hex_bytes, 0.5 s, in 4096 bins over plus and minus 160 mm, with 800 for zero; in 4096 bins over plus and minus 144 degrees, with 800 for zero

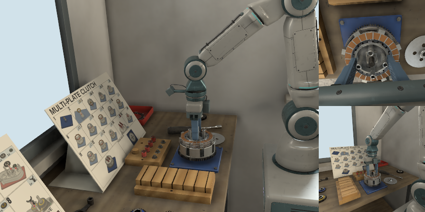R 101 478 998, 1 100 0, 24 0 97, 58. Base. Camera 1402, -2 35 94, 100 6 0

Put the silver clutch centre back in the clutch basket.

7FC7FE8578008008008BA800800800
